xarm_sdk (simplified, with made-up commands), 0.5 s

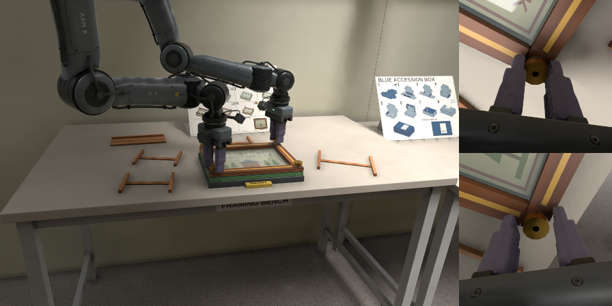R 295 -29 66, 0 -1 -100, 73 -68 0, 38. L 499 234 68, 0 0 -100, -55 84 0, 24. Base. Camera 371 -981 485, -3 93 -37, 100 4 3
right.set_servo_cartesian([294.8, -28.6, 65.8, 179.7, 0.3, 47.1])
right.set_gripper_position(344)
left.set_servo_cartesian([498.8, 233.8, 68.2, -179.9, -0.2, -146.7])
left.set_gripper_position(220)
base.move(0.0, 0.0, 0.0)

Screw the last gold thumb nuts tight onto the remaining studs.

right.set_servo_cartesian([293.6, -29.0, 66.7, 179.7, -0.1, 110.4])
left.set_servo_cartesian([499.1, 234.8, 66.4, -179.9, -0.1, -210.9])
left.set_gripper_position(0)
base.move(-0.1, 0.0, 0.0)
